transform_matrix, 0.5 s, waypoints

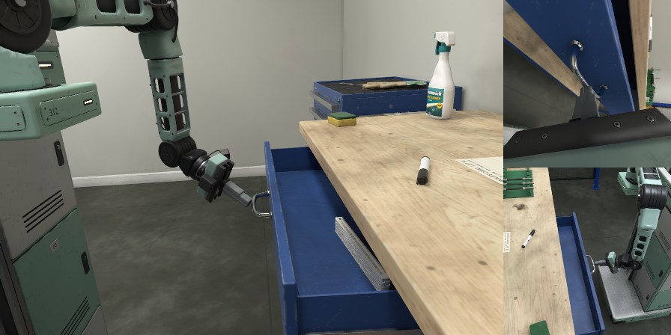R 507 213 60, 76 -42 -50, 42 -28 86, 0. Camera 546 -582 395, -2 95 -30, 100 0 -7
matrix: 0.502 0.419 0.757 0.507 0.864 -0.279 -0.418 0.213 0.036 0.864 -0.502 0.060; gripper: 0.000

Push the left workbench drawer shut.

matrix: 0.445 0.431 0.785 0.634 0.895 -0.249 -0.371 0.212 0.036 0.867 -0.497 0.060
